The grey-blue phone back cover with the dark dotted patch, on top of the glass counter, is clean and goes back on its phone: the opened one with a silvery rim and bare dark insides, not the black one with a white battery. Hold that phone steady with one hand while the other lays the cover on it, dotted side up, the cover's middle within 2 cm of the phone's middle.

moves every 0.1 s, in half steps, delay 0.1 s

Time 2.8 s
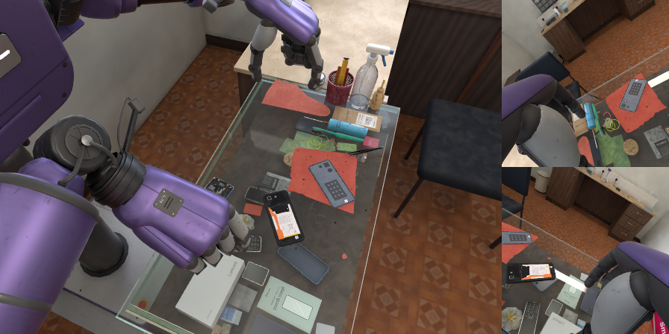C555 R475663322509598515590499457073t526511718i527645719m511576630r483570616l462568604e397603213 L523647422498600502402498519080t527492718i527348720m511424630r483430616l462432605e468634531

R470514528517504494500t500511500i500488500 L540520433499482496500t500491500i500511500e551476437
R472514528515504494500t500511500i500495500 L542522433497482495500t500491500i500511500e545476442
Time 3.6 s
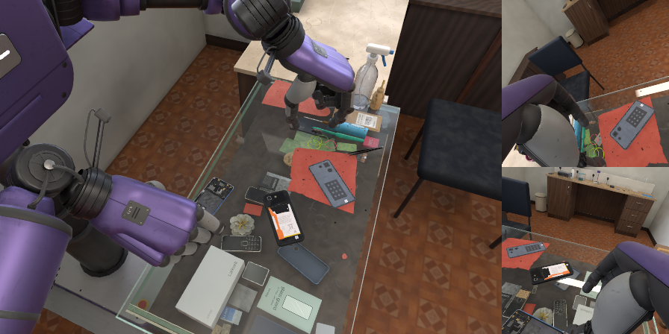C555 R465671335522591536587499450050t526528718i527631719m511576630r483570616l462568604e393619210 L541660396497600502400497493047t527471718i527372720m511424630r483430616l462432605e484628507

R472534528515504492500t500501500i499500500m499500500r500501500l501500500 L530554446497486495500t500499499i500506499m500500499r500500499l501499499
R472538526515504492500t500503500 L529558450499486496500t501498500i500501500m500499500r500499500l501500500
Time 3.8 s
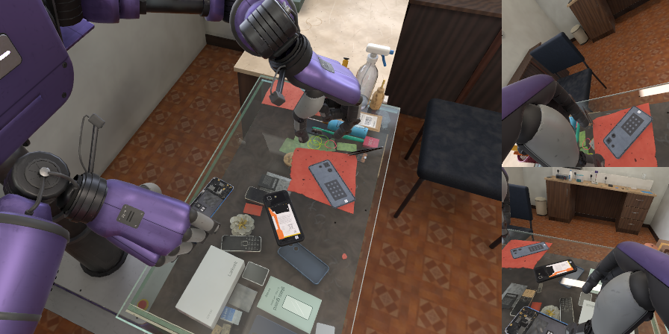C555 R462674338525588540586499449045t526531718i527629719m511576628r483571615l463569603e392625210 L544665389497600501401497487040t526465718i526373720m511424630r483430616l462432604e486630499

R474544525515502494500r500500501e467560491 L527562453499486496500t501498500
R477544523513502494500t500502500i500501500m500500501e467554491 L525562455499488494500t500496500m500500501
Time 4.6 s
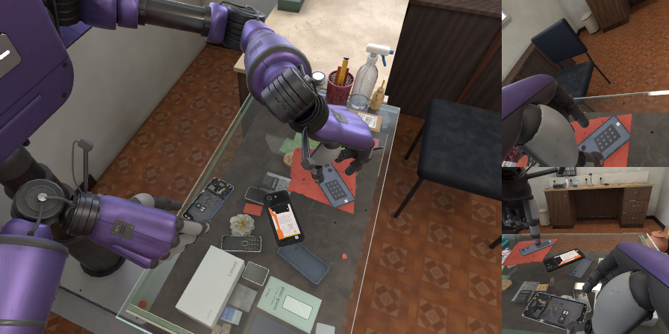C555 R456688346534579551584500445045t526533718i527631719m511576630r483571616l463568604e383646211 L554688375498600502404499473037t526462718i527373720m511424630r483429616l463432604e488641481

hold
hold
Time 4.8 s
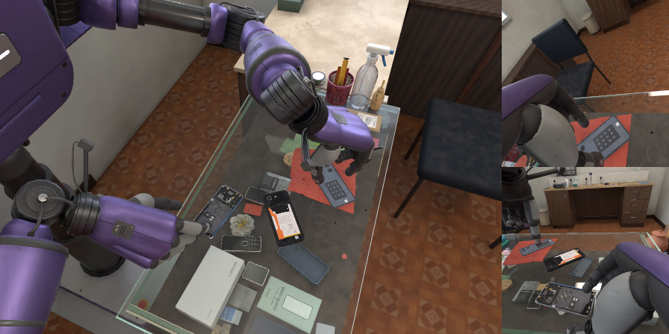C555 R456688346534579552584500445045t526533718i527631719m511576630r483571616l463568604e383646211 L553688375499600501404499473037t526462718i527373720m511424630r483429616l463432604e488641481

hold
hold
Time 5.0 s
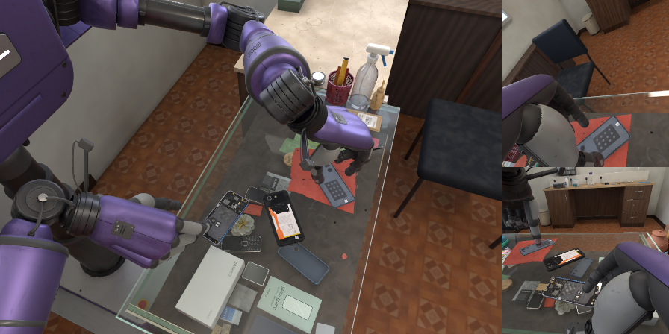C555 R456688346534579552584500445045t526533718i527631719m511576630r483571616l463568604e383646211 L553688375499600501404499474037t526462718i527373720m511424630r483429616l463432604e488641481

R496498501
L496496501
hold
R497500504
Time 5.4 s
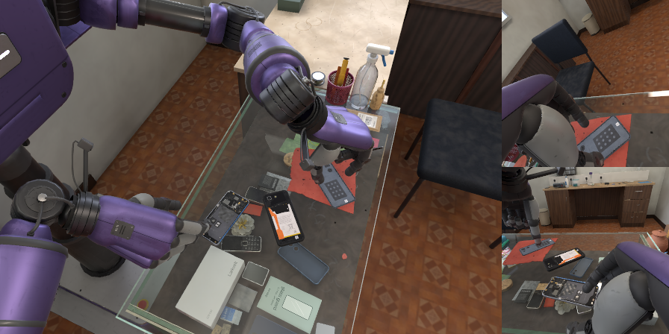C555 R455688346534579552584500445045t526533718i527631719m511576630r483571616l463568604e383646211 L553688375499600501404499474037t526462718i527373720m511424630r483429616l463432604e488641481

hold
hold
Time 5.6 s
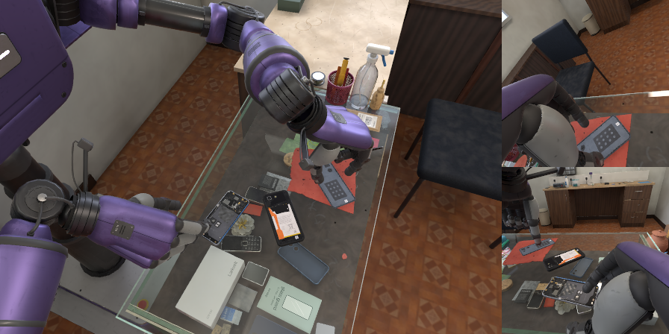C555 R455688346534579552584500445045t526533718i527631719m511576630r483571616l463568604e383646211 L553688375499600501404499474037t526462718i527373720m511424630r483429616l463432604e488641481

R512498486 L500504500
R527500469e473482466 L500510498
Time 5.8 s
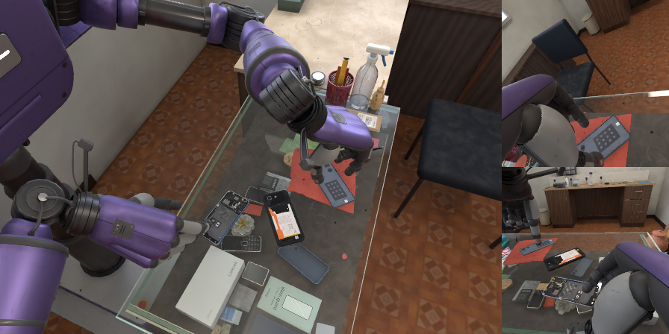C555 R455689346534579552584500445045t526533718i527631719m511576630r483571616l463568604e383646211 L553688375499600501404499474037t526462718i527373720m511424630r483429616l463432604e488641481

R536504461500500500500e467478459 L498514498
R538510457e463484460 L498516500
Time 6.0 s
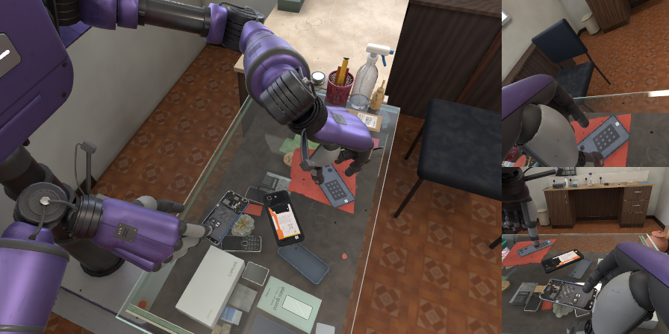C555 R459689342533579551584500445045t526533718i527631719m511576630r483571616l463568604e380643207 L554689375499600501404499474037t526462718i527373720m511424630r483429616l463432604e487642481

R531518464e466494469 L498512502
R522526471e469504477 L498512502
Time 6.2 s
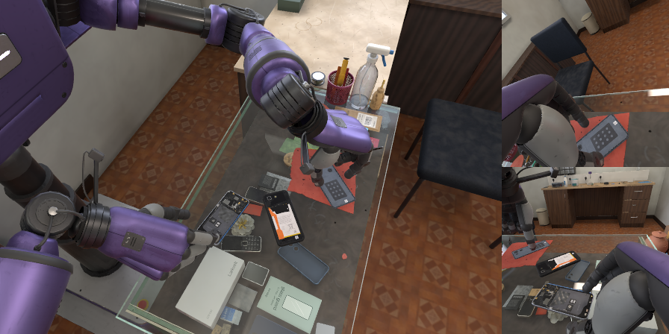C555 R464691337533579551584500446045t526533718i527631719m511576630r483571616l463568604e377642203 L554691375499600501404499474037t526462718i527373720m511424630r483429616l463432604e487643481

R510522485e479510489 L498514500
R501514494e488508496 L498514500
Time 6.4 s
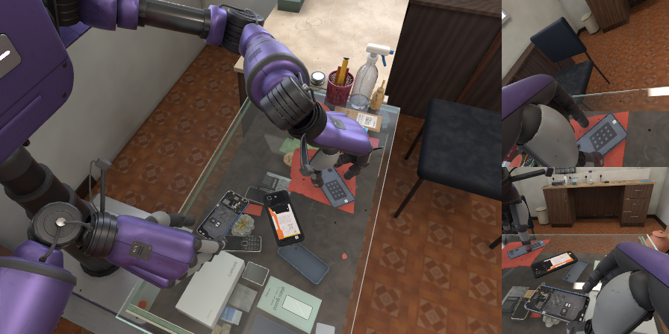C555 R466694335533579551584500446045t526533718i527631719m511576630r483571616l463568604e375643202 L554693375499600501404499474037t526462718i527373720m511424630r483429616l463432604e487644482

R496510499 L496514501
R498508502 L496514501
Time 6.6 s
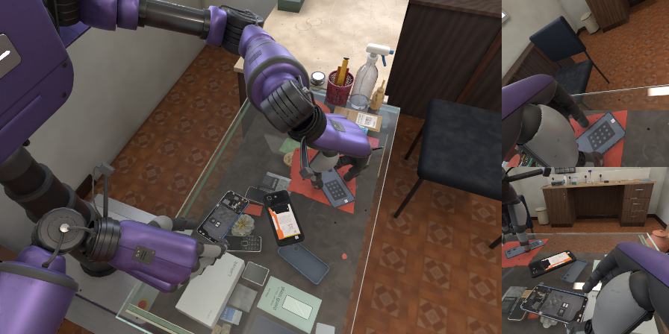C555 R466695334533579552584500446045t526533718i527631719m511576630r483571616l463568604e374644202 L554694375499600501404499473037t526462718i527374720m511424630r483429616l463432605e487644482

R498506502500502500500
L498514502
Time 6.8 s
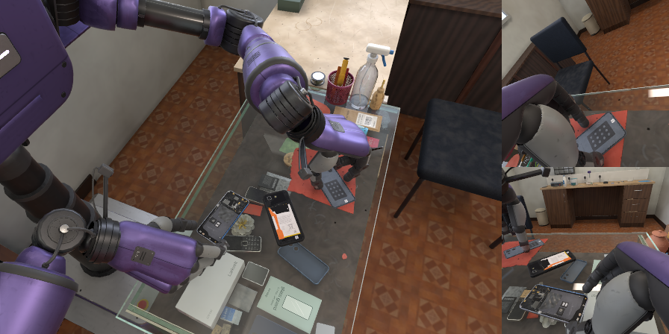C555 R466695334534579552584500445045t527533718i527631719m511576630r483571616l463568604e374644202 L554695375500600501404500474037t526462718i526374720m511424630r483429616l463432605e486645482

Li500501500
Rt499506500i500496500 Lt500493500i500505500
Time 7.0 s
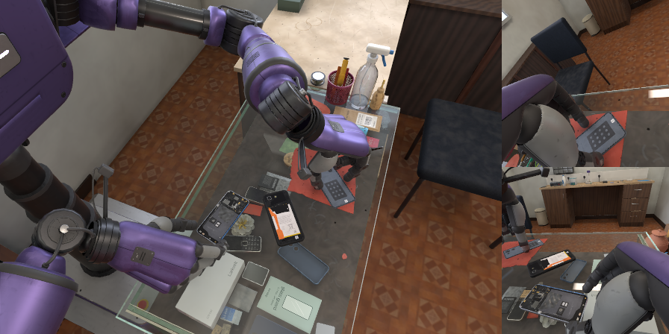C555 R466695334534579552584500445044t527533718i527631719m511576630r483571616l463568604e374644202 L554695375500600501404500473037t526463718i526374719m511424630r483429616l463432605e486645482

Ri500495500 Lt500485500i500512500
hold
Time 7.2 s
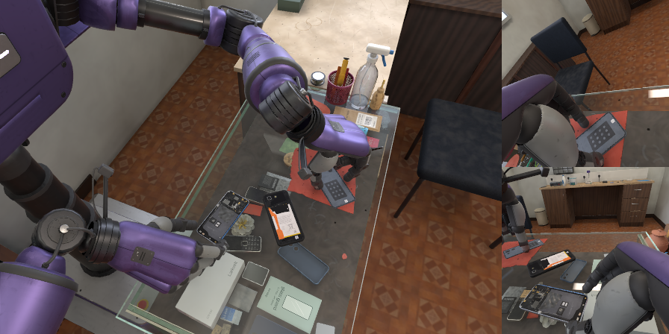C555 R466695334534579552584500445041t528535718i527630720m511576630r483571616l463568604e374644202 L554694375500600501404500473036t526462718i526374720m511424630r483429616l463432604e486645482

Rt498502500i499500500 Lt500492499i500515499
Rt499506499i500496499m500500499r500500498l500500499 Lt500494500i500510499
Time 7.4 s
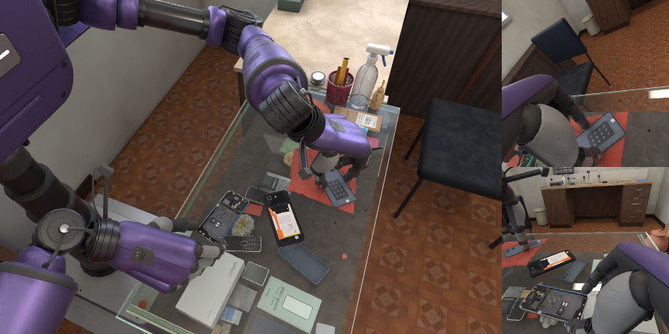C555 R466696334534579552583500445038t528538718i527628720m511576630r483571616l463568604e374645202 L555694375501600501404501473023t526450718i526378721m511424630r483429616l463432605e486644482

Rt499510499i500492499m500500495r500500495l500500496 Li501511499
Rt499511498i500490498m500499494r500500495l501501495 Li501511499
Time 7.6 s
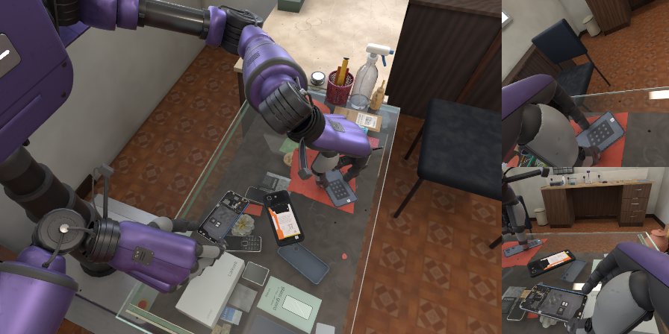C555 R466696334534579552583500445035t528540717i527627719m511576629r483571615l463569603e374645202 L554694375501600501404501474021t526449718i525379721m511424630r483429616l463432605e486645482

Rt499504500i500496500m500500494r500500495l501501496 Lt500499499i501509498m500499500r500500499
Rt498502500i500496500m500500494r500500495l501501496 Lt500495498i501512497m500499496r500500496l500499497
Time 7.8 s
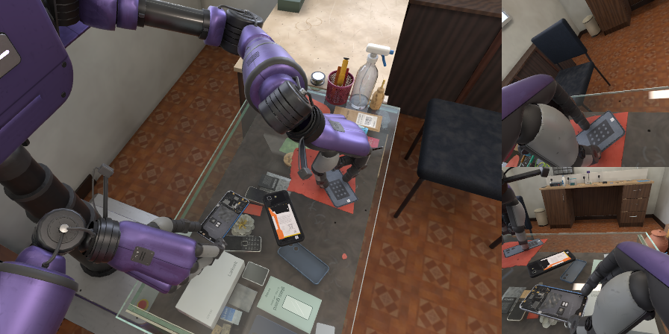C555 R466695334534579551583500445025t529547717i527621718m511576624r483570610l463569599e374645202 L554694375501600501404501473020t526449718i526380721m511424630r483429616l463432604e486645482

Rt498499500m500500494r500501495l501501496 Lt501491497i502516496m500501494r500500495l501499495
Rt498498500i499499500m500500495r500501495l500501496 L492514501m500501494r500500495
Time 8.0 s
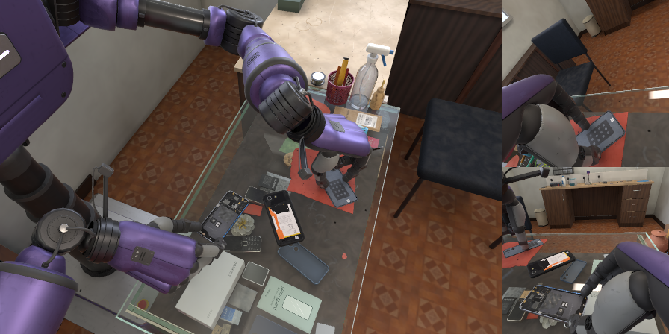C555 R466695334534579551583500445026t529546717i527620719m511576620r483570608l463570597e374644202 L554694375501600501404501473021t526449718i526380720m511423627r483429614l463431602e486645482

Rt498497500i499501500m500501497r499502497 L492510501t501490498m500500494r500500495l501499496
Rt498496500i499502500m500501501r499501500l500500501 L492504501m500500494r500499495l501499496
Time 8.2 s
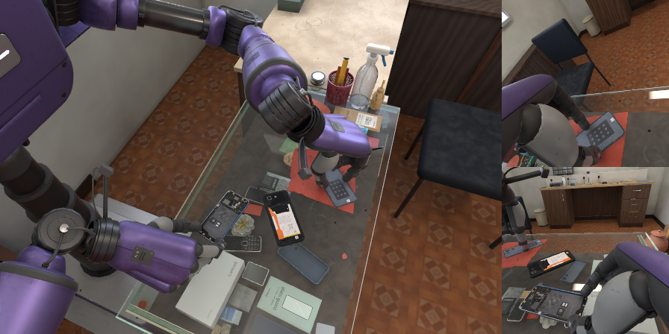C555 R466695334534579551583500445026t528546717i527620719m511576617r483571604l463571594e374645202 L554694375501600501404501473021t526449718i526380720m511424622r483430610l463431599e486645482

Rt498496501m500500504r499501502l501499503 L492500501m500500495r500499495l501499496
Ri499502501m500500505r500500504l501499504 L494492501m500500495r499499495l500499496
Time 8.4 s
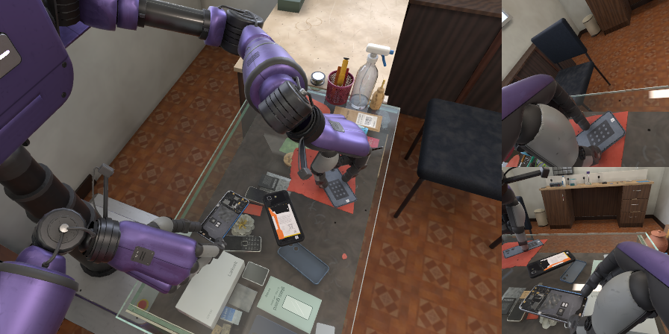C555 R466695334534579551583500445028t528545717i527620719m511577618r483572605l462571595e374645202 L554694375501600501404501474021t526450718i526381720m512424619r483429607l463430597e486645482

Rt498497501i499502501m500500505r500500504l501499503 L498482500m500500495r499499495l500499496
Rm500500504r500499504l501499503 L500472500m500500495r499499495l500499496
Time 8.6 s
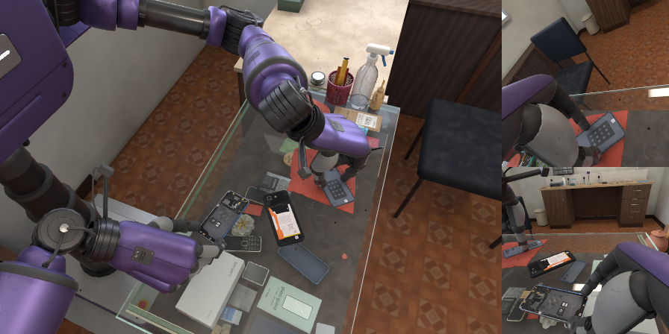C555 R466695334534579551583500445031t528542718i527622719m511576622r483572609l463570598e374645202 L554693375500600501404500474022t526451718i526382720m512424615r483429603l462429593e487644482

Rt499498500m500500504 L498466500m500499496r500499496l500499496e510480485
Ri500501500r500500502l500500502 L498464502m500498497r500498497l500499497e510482485
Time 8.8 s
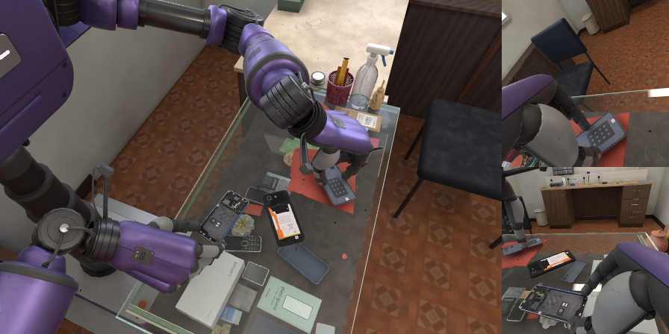C555 R466695334534579551583500445031t528542718i527623719m511576624r483571611l463569600e374645202 L554690375499600501404499474022t526451718i526382720m512424612r483428600l462428591e488642481

Rm500500502r500500502l500500502 L498474502
Rm500500502 Lm500498498r499497498l500499499
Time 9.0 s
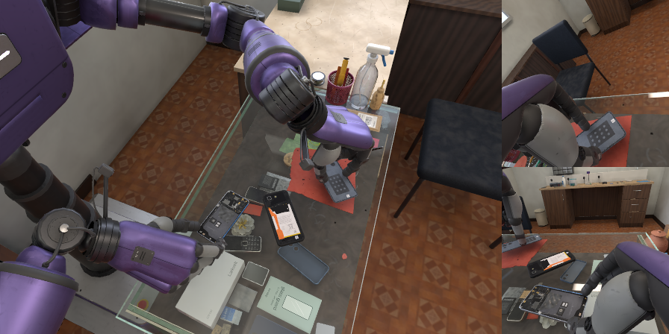C555 R466695334534579551583500445033t528541718i527623719m511576626r483571612l462569601e374645202 L553686375499600501404499473022t526451718i526382720m512422611r483427599l462427589e488640481

hold
Rr500500501
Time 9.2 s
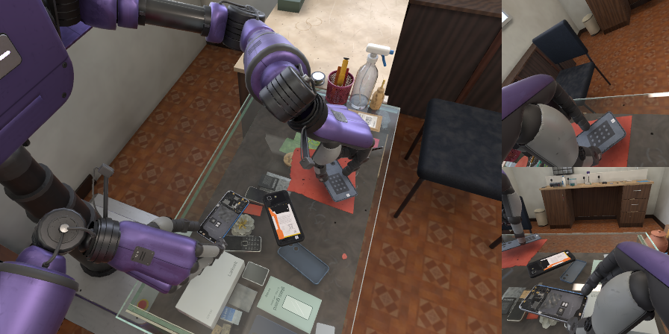C555 R466695334534579551583500445033t528541718i527624719m511576627r483571613l462569602e374645202 L554687375499600501404499473023t526451718i526382720m512421609r482425598l461427589e488640481

L496496499500502500500
Rm500500501l501500501 L480492495500506500500
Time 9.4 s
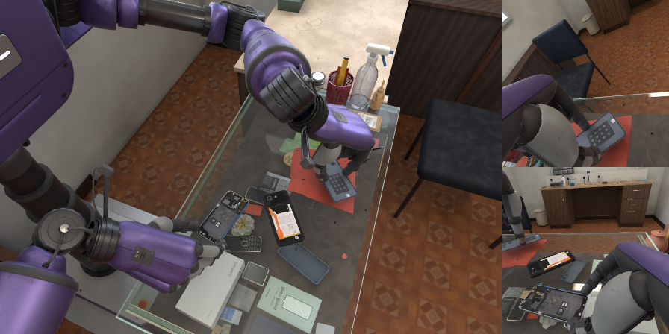C555 R466695334534579551583500445033t528541718i527624719m511576627r483571613l462569602e374645202 L553686375499600501404499474023t526451718i526382720m512421609r482425598l461427589e488640481

L463488491498512500500
Rt498500500 L441484486500520500500
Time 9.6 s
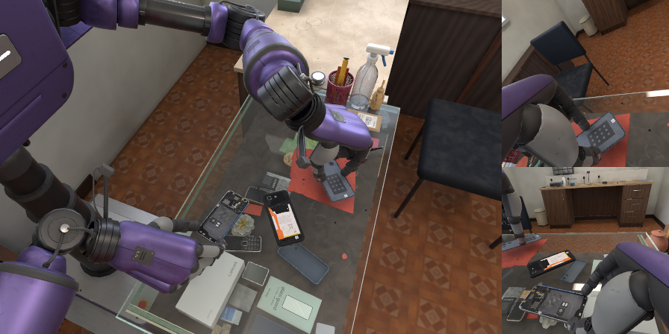C555 R466695334534579551583500445033t528540718i527624719m511576627r483571613l463569603e374645202 L551686374499600501403499477023t526451718i526382720m512421609r482425598l461427589e488640482

L426482483500526500500
L414484480500530500500e496502514
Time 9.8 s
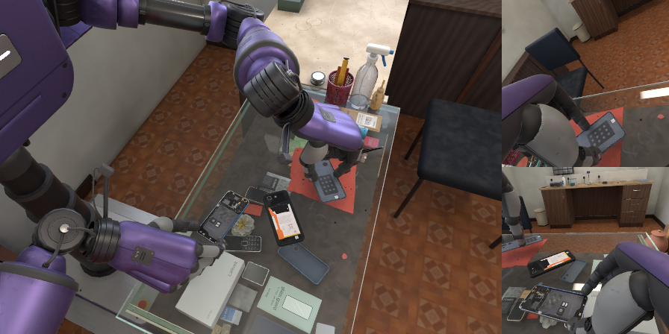C555 R466695334534579551583500445033t528540718i527624719m511575627r483571613l463569603e374645202 L544684373500600501401500485023t526451718i526382720m512421609r482425598l461427589e488641484

L408488479500532502500e496500514
L406490481501534504500
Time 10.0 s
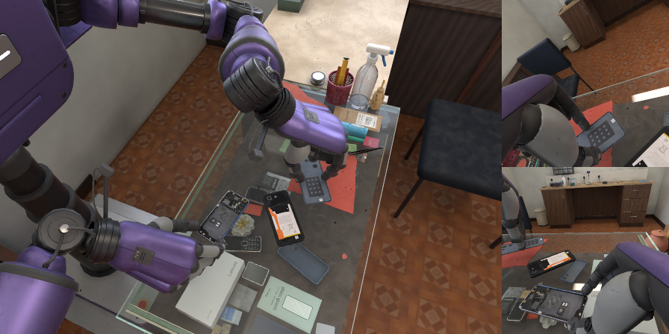C555 R466695334534579552583500445033t528540718i527624719m511575627r483571613l463569603e374645202 L535682370502600501400502497023t526451718i526382720m512421609r482425598l461427589e487641487

L406494479501534506500
L406498479501534506500
